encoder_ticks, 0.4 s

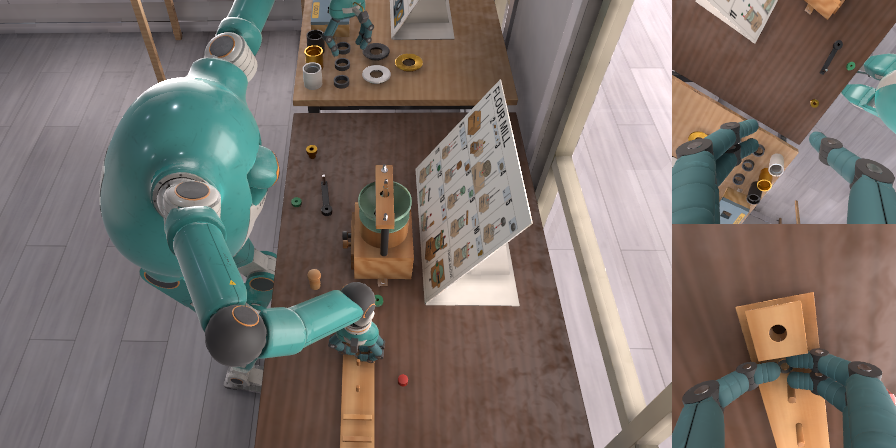R joints 100 92 -107 120 -95 56 -124, 389 -354 7, 0 0 -100, 99 -12 0, 5, tips 0 -12 129, 12 10 130, -12 10 130. L joints 122 101 -66 120 -57 107 -96, 348 317 345, 1 -1 -100, -85 -52 0, 55, tips 0 37 145, 12 -36 147, -12 -36 146. Torso joints 430. Base. Camera 413 -934 1221, -6 62 -79, 100 5 -3
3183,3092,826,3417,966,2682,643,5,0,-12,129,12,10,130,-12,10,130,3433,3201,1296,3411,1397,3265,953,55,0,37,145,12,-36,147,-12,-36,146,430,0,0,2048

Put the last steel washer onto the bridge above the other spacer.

3223,3114,858,3445,1008,2743,636,0,0,-9,128,12,7,129,-12,7,129,3433,3201,1296,3411,1396,3265,953,56,0,37,145,12,-36,147,-12,-36,146,430,0,0,2048
